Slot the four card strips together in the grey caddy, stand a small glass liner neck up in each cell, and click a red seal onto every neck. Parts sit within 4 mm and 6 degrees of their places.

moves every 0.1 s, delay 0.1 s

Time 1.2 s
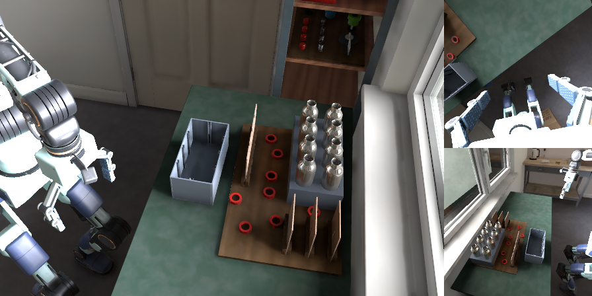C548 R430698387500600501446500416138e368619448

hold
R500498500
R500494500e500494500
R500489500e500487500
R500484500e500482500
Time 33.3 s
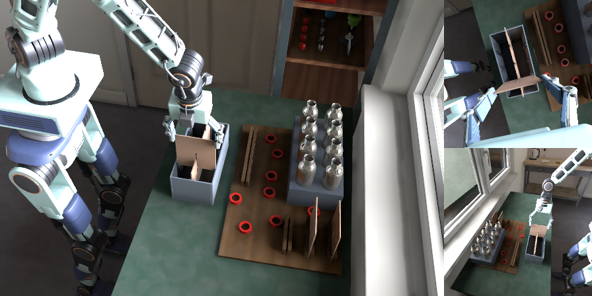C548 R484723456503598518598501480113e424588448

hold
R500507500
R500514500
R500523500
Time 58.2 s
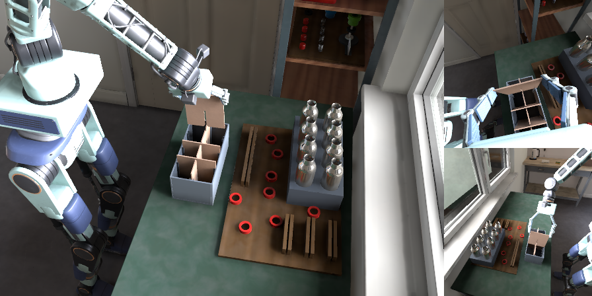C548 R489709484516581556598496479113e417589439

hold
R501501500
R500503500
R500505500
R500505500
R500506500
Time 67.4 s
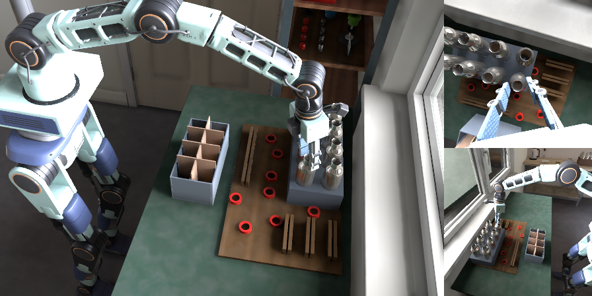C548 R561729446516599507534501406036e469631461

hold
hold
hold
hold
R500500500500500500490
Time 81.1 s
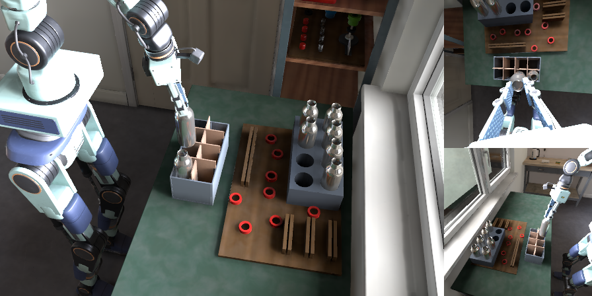C548 R476696462519598512509510401027e398573478

R500505500
R500510500
R500515500501500500500
R500517500
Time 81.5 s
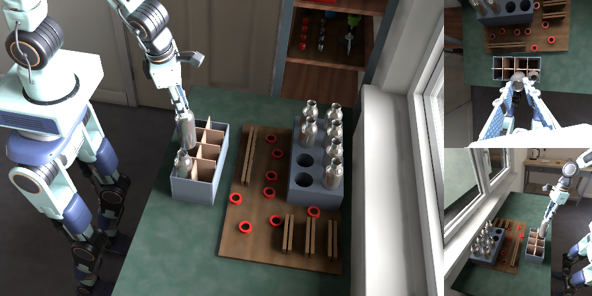C548 R476699462519598512509510401027e399574478

R500515500
R500511499
R499506497
R499504496
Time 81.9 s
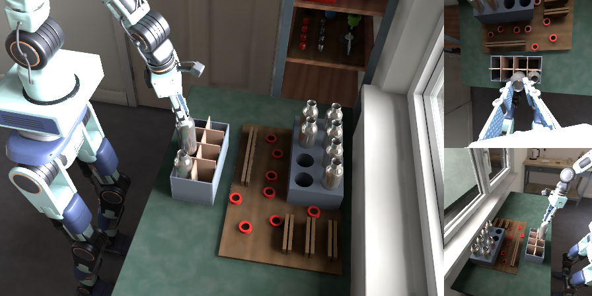C548 R476705461519597512509511401027e405575477

R500505499499500500500
R502507502497500500500
R504509505496500501500
R505511507496500501500
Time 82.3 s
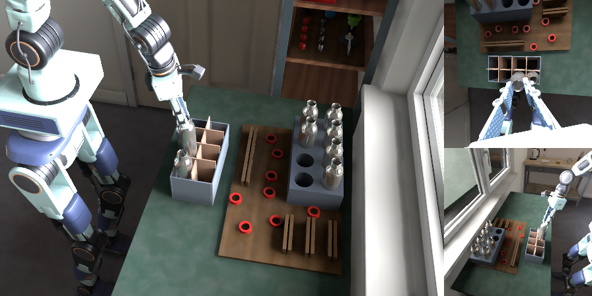C548 R477708462518598509509508401027e407575477

R504513507496500501500
R501515506496500501500
R499521505497500500500
R499526503498500500500
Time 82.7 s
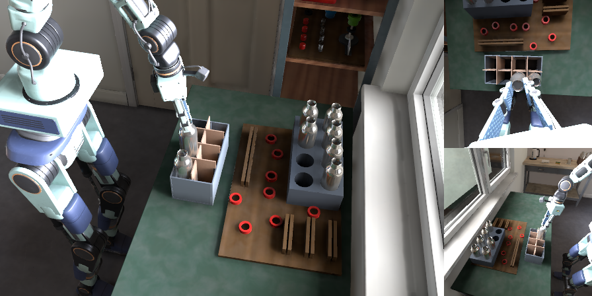C548 R477715464517598503509502400027e414577478

R499527502
R500525501
R499521500
R499515499
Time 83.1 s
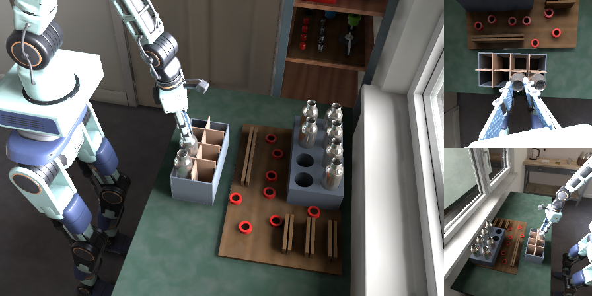C548 R477726465517599502509501400027e424581475

R500510500
R500506500
hold
hold
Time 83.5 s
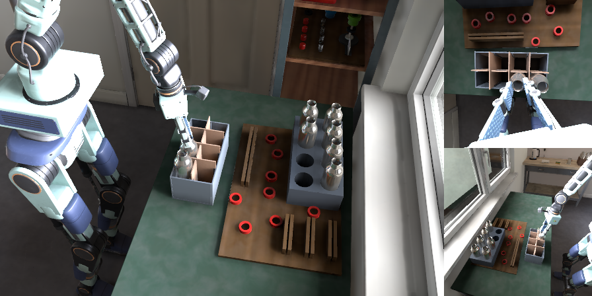C548 R477729465517599502509501400027e426582474

R500501500
hold
R500501500500500501514
hold
hold
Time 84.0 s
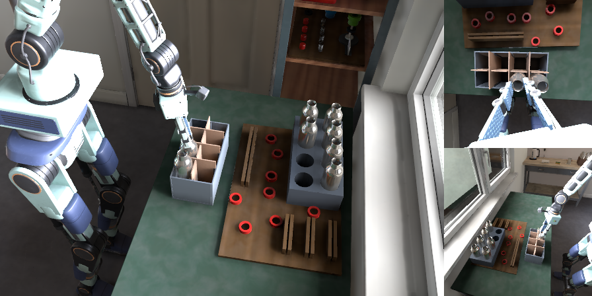C548 R477730465516599502509501400038e427582474

hold
R500498500500500500504
R503490500
R507481501e488493512
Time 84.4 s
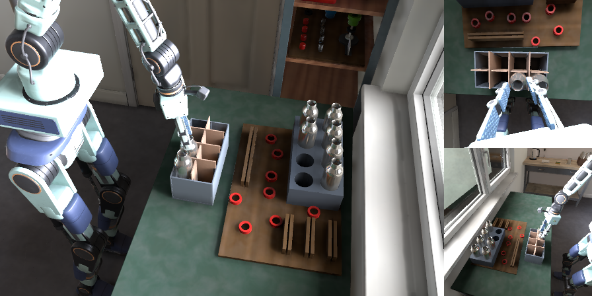C548 R477729465516599503509501400046e426582474

R519475504
R533474507
R544480509
R550486510
